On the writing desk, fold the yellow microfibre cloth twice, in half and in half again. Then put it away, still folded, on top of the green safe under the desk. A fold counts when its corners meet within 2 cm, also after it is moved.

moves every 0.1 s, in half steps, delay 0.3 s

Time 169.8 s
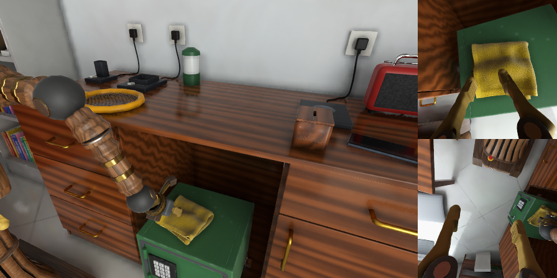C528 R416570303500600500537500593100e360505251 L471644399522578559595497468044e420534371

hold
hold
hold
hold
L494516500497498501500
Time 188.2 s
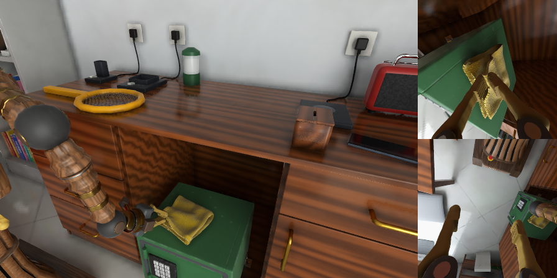C528 R416570303500600500537500593100e360505251 L465651398548557566533418546004e415547362

hold
hold
L497498501501500498500
hold
hold
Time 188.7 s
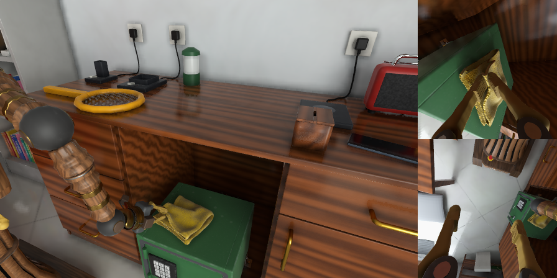C528 R416570303500600500537500593100e360505251 L464651402550554568532416543004e415548362

hold
L496500501
L496502501497500501500
L496506499
L496508499497500503500
L496508499497500503500
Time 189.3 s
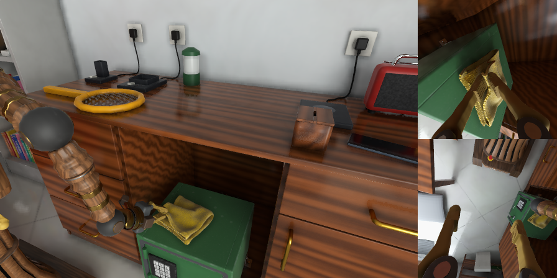C528 R416570303500600500537500593100e360505251 L464651402550553568531415543004e415548362

L496506499497500503500
L496500501495500503500
L497492503495500503510
hold
hold
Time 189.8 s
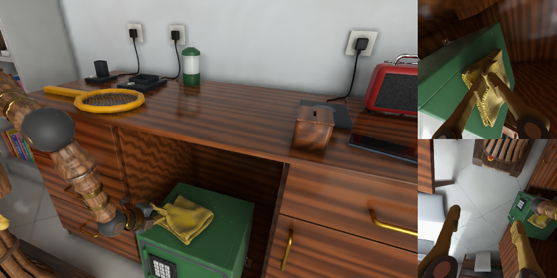C528 R416570303500600500537500593100e360505251 L464653401549555567533417544004e415549363

hold
hold
L496498499497500501500
L493498496494500504500
L490498491491500508500
L487498487489500509500
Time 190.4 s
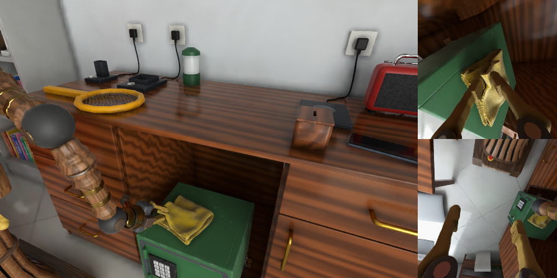C528 R416570303500600500537500593100e360505251 L464652401548557566534418546014e416547363

L485496482487500508500
L483494482487500508500
L483492480489500507500
L484488478489500507500
L484482472491500508500
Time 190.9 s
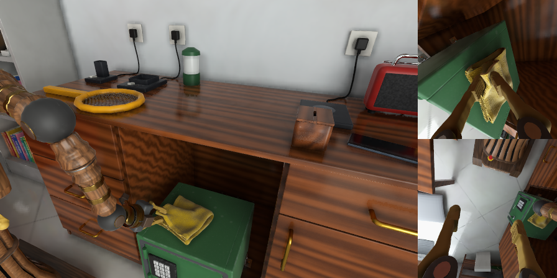C528 R416570303500600500537500593100e360505251 L463652399545563563538423551014e417543364

L487472464491500508500
L488466458492500506500e505472510
L490464459492500506500e504468512
L491468463492500504500e503476509
L491474470e503484509
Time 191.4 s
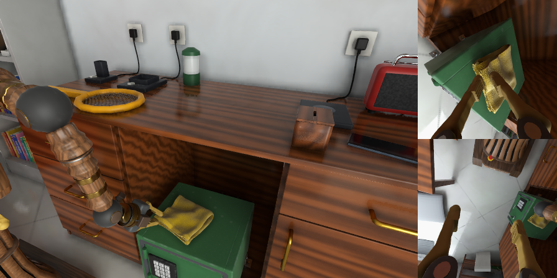C528 R416570303500600500537500593100e360505251 L460650394542570558542429557014e416537364

L494482479
hold
L496496499
hold
hold
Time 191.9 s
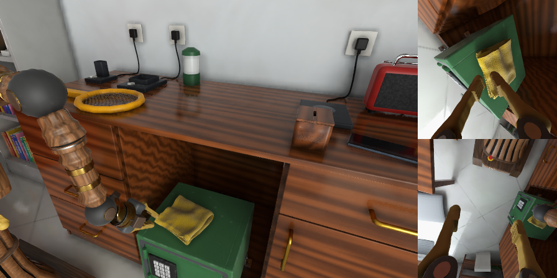C528 R416570303500600500537500593100e360505251 L459644386540574554544433560014e416529364

L504500520503498499500
L514502540506496496497
L525504565511494493500
L533506580513492492495
L538506590516490490500
L538508595516488489500e528562543
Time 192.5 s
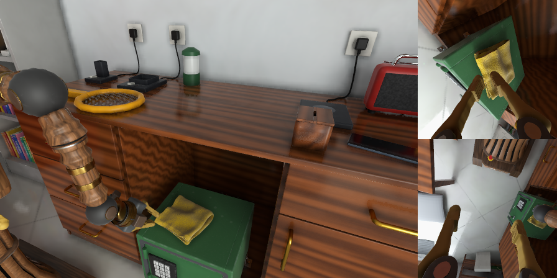C528 R416570303500600500537500593100e360505251 L460644388540573556543432559014e416530364

L540506595516488489500e525562546
L539506593516490489493e524566548
L535508587516492490500
L531510578513492492500
L524514562
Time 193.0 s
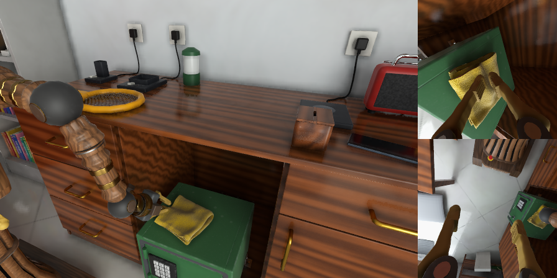C528 R416570303500600500537500593100e360505251 L469646408539563567533422554004e421539372

L520516549
L515518539
L512520533
L510516527501502498500
L506512519
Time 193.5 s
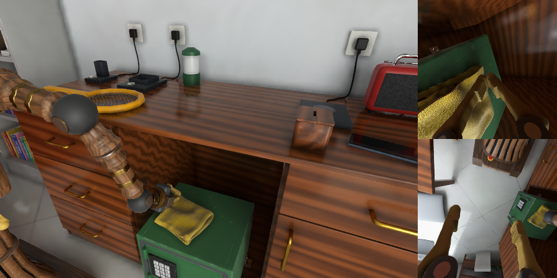C528 R416570303500600500537500593100e360504251 L475648421539556573527417550000e423546377

L504508514
L504508512
L504508512
L504506512
L504504512
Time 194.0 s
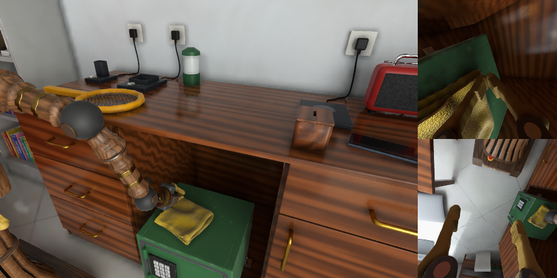C528 R416570303500600500537500593100e361504251 L477652427539556573527417549000e424551381

L502504513
L503504511
L501502509
L500496506
L499488504
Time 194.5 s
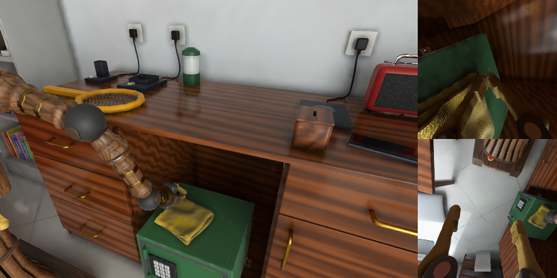C528 R416570303500600500537500593100e361504251 L479654429539556573527417549000e424554383

L497478501
L497474501
L497474501
L497478501
hold
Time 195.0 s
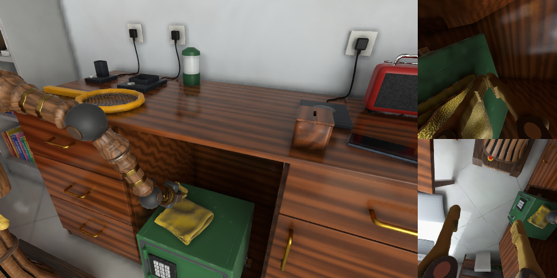C528 R416570303500600500537500593100e361504251 L480653430539556573527417549000e424553383

L496492501
hold
hold
L491498495500498500500
L484498491
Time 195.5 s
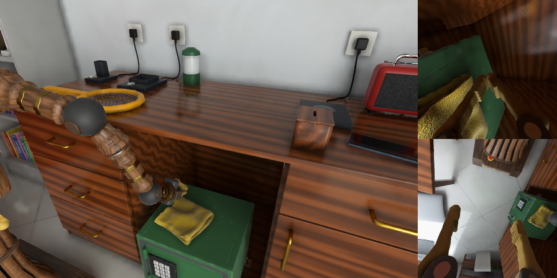C528 R416570303500600500537500593100e361504251 L480650430539556573527417549000e425550383

L478502482e499516502
L475504479
L477508480
L480512485
L487514494
L493514502
